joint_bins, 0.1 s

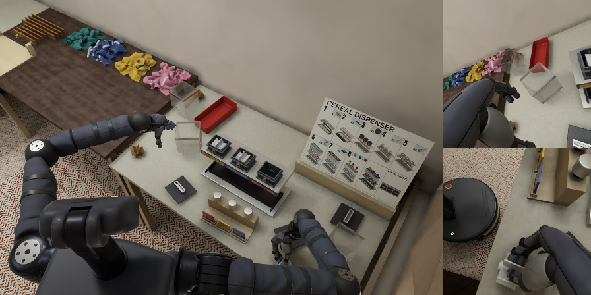R joints 12 77 -44 96 93 -67 -34, 297 -425 53, -57 -16 -80, 50 71 -50, 8, tips 15 34 124, 24 57 126, 6 58 125, -10 40 66, -22 39 60. L joints 94 25 -95 86 61 -69 66, 651 69 308, 0 1 -100, -100 3 0, 77, tips 15 -1 124, 24 -92 126, 6 -93 126, -10 -40 66, -22 -39 59. Torso joints 734. Base. Camera -195 -320 1337, 61 11 -78, 12 -99 -5

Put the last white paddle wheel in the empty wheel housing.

128 128 128 128 128 128 128 0 128 129 128 128 127 128 128 127 128 128 128 128 128 128 128 128 128 128 128 128 128 128 203 128 128 128 128 128 128 128 128 128 128 128 128 128 128 128 128 128 128 128
